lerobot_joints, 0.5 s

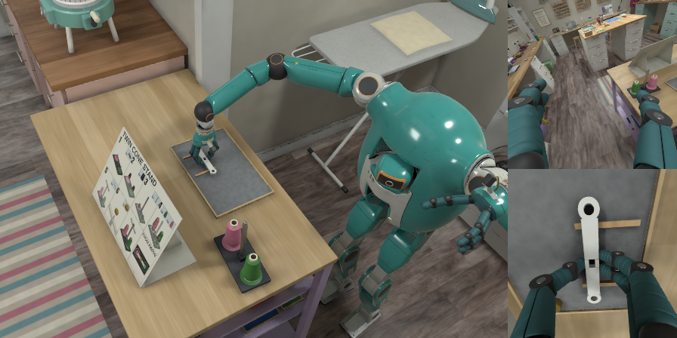R joints 63 77 -71 66 97 -70 6, 483 -537 828, 1 0 -100, 100 -7 1, 16, tips 0 -18 145, 12 16 147, -12 16 146. L joints 32 87 45 137 -89 87 -64, 355 298 1314, 90 -24 -38, -35 -89 -28, 126, tips 0 75 145, 12 -74 147, -12 -74 147. Torso joints 478. Base. Camera 1137 537 2207, -43 -51 -75, -81 58 7
{"right_j1.pos": 63.4, "right_j2.pos": 77.1, "right_j3.pos": -71.2, "right_j4.pos": 65.7, "right_j5.pos": 97.0, "right_j6.pos": -69.7, "right_j7.pos": 5.6, "right_grip.pos": 13, "right_thumb_x.pos": 0.0, "right_thumb_y.pos": -17.5, "right_thumb_z.pos": 145.2, "right_index_x.pos": 11.5, "right_index_y.pos": 16.0, "right_index_z.pos": 146.7, "right_middle_x.pos": -11.5, "right_middle_y.pos": 15.9, "right_middle_z.pos": 146.4, "left_j1.pos": 32.5, "left_j2.pos": 86.6, "left_j3.pos": 44.9, "left_j4.pos": 137.4, "left_j5.pos": -88.9, "left_j6.pos": 86.9, "left_j7.pos": -64.0, "left_grip.pos": 100, "left_thumb_x.pos": 0.0, "left_thumb_y.pos": 75.1, "left_thumb_z.pos": 145.4, "left_index_x.pos": 11.5, "left_index_y.pos": -74.1, "left_index_z.pos": 146.5, "left_middle_x.pos": -11.5, "left_middle_y.pos": -74.1, "left_middle_z.pos": 146.5, "t1.pos": 477.7, "forward.pos": 0.0, "left.pos": 0.0, "turn_left.pos": 0.0}

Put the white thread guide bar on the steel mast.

{"right_j1.pos": 63.8, "right_j2.pos": 77.7, "right_j3.pos": -71.0, "right_j4.pos": 66.5, "right_j5.pos": 97.0, "right_j6.pos": -70.4, "right_j7.pos": 6.1, "right_grip.pos": 0, "right_thumb_x.pos": 0.0, "right_thumb_y.pos": -4.9, "right_thumb_z.pos": 140.4, "right_index_x.pos": 11.5, "right_index_y.pos": 6.2, "right_index_z.pos": 142.8, "right_middle_x.pos": -11.5, "right_middle_y.pos": 6.8, "right_middle_z.pos": 143.1, "left_j1.pos": 32.5, "left_j2.pos": 86.6, "left_j3.pos": 45.0, "left_j4.pos": 137.4, "left_j5.pos": -88.9, "left_j6.pos": 87.0, "left_j7.pos": -64.0, "left_grip.pos": 100, "left_thumb_x.pos": 0.0, "left_thumb_y.pos": 75.2, "left_thumb_z.pos": 145.4, "left_index_x.pos": 11.5, "left_index_y.pos": -74.1, "left_index_z.pos": 146.5, "left_middle_x.pos": -11.5, "left_middle_y.pos": -74.1, "left_middle_z.pos": 146.5, "t1.pos": 477.7, "forward.pos": 0.0, "left.pos": 0.1, "turn_left.pos": 0.0}
